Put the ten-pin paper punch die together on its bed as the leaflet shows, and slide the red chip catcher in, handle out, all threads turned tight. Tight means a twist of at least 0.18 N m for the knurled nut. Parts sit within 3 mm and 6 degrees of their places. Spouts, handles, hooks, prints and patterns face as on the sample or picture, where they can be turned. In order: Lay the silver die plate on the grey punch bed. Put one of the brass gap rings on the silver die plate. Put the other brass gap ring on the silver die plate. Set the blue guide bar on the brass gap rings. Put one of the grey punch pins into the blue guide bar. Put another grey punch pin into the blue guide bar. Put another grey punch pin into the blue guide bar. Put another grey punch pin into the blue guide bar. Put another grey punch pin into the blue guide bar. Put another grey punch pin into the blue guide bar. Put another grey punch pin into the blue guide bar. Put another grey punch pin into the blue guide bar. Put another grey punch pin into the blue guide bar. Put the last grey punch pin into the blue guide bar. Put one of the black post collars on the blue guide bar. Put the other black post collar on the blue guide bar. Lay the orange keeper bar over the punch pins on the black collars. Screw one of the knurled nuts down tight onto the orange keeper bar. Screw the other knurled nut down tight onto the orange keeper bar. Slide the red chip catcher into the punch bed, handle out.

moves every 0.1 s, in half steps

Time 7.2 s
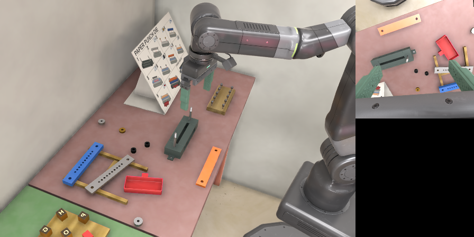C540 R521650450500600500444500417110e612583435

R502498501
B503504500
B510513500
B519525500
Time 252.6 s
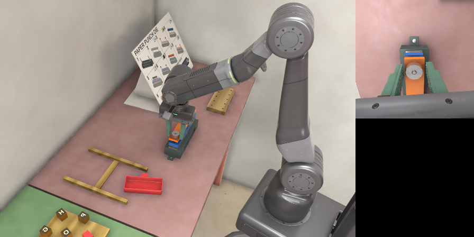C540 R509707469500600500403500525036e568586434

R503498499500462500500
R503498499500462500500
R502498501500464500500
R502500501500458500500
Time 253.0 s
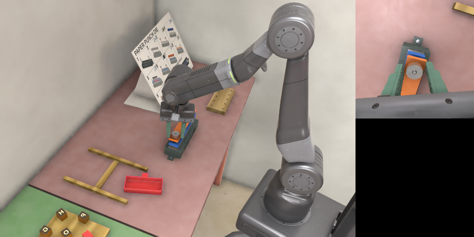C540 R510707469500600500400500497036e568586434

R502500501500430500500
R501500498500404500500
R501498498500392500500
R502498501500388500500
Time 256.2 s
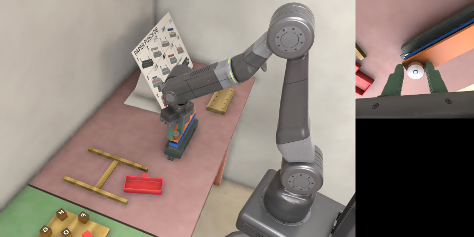C540 R509707469500600500565500576036e568586434

R502498501500438500500
hold
hold
R503500499500500500464
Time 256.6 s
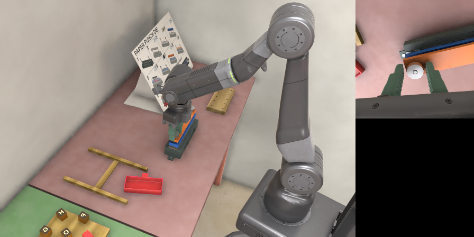C540 R510707469500600500550500587036e568586434

hold
hold
hold
hold
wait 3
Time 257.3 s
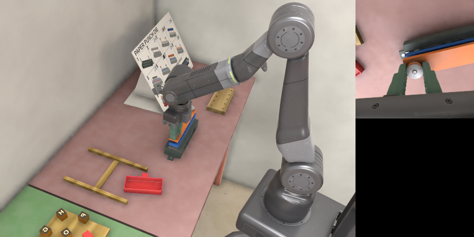C540 R510707469500600500550500587025e568586434

R501498498500544500500
R501500498500588500500
R501500498500606500500
R500500500500606500500
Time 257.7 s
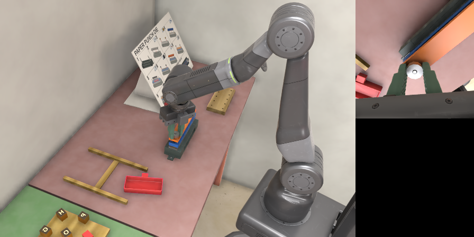C540 R510707469500600500585500552025e568586434

R500500500500606500500
R500500500500608500500
R501500498500608500500
R501500498502606501500
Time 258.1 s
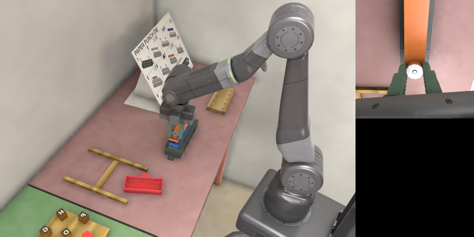C540 R510707469500600500597500476025e568586434

R501500498502606501500
R501500498500606500500
R501500498502606501500
R501500498502606501500
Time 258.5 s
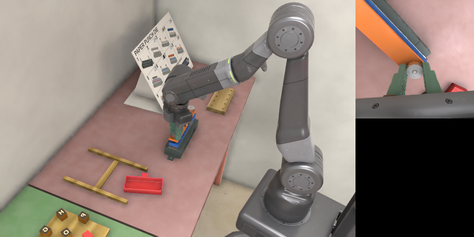C540 R510707469500600500544500410025e568586434

R501500498500606500500
R501500498502606501500
R501500498502606501500
R501500498500608500500
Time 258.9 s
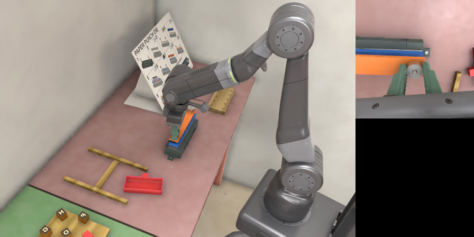C540 R510707469500600500467500405025e568586434

R501500498500608500500
R501500498500606500500
R501500498500606500500
R501500498500606500500
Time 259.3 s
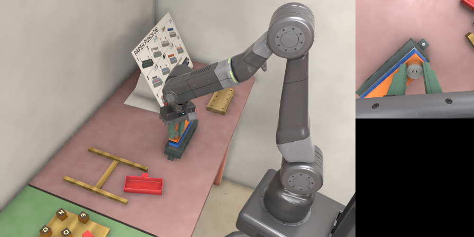C540 R510707469500600500410500457025e568586434

R501500498500606500500
R501500498500606500500
R501500498500606500500
R501500498500606500500
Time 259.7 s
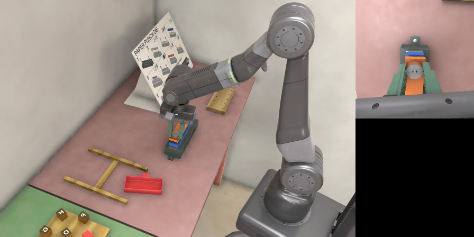C540 R510707469500600500405500533025e568586434

R501500498500606500500
R501500498500602500500
R501500498500582500500
R501500498500560500500
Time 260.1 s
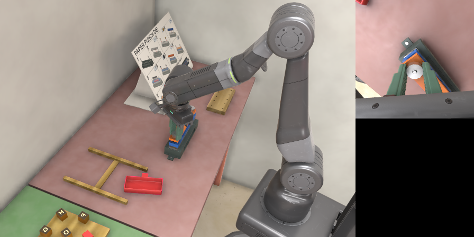C540 R510707469500600500446500584025e568586434

R501500498500548500500
R501500498500544500500
R501500498500544500500
R501500498500546500500
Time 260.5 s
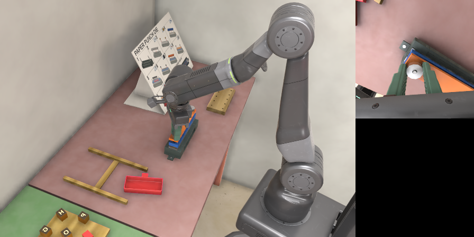C540 R510707469500600500476500597025e568586434

R501500498500546500500
R501500498500542500500
R501500498500526500500
hold
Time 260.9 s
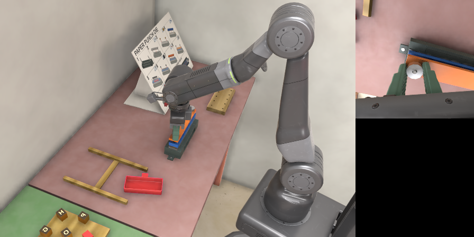C540 R510707469500600500501500600025e568586434

hold
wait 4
R501500498500500500511
hold
hold
